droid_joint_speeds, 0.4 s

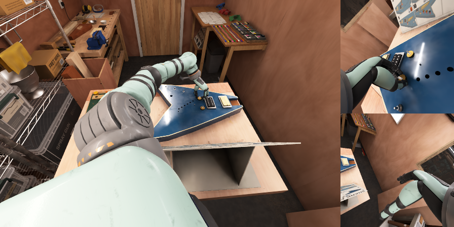R joints 147 42 -86 89 -103 109 -137, 343 38 573, 0 0 -100, 100 0 0, 81, tips 13 -10 103, 18 89 104, 3 90 105. L joints 36 61 -30 43 135 -90 -62, 472 510 56, 0 -1 -100, -50 87 0, 15, tips 18 -24 105, 21 -54 106, 4 -50 105. Torso joints 435. Base. Head 60 49. Camera 36 72 604, 32 57 -76, 87 -50 0

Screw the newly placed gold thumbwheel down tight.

[-0.01, -0.02, -0.01, -0.04, 0.00, -0.01, -0.02, 0.00, 0.000, 0.000, 0.000, 0.000, 0.000, 0.000, 0.000, 0.000, 0.000, -0.43, 0.59, -0.43, 1.26, -1.20, 1.92, 2.10, 0.75, 0.001, 0.008, 0.001, -0.001, -0.005, 0.000, 0.000, -0.005, 0.000, -0.001, 0.000, 0.000, 0.000, 0.00, 0.00]
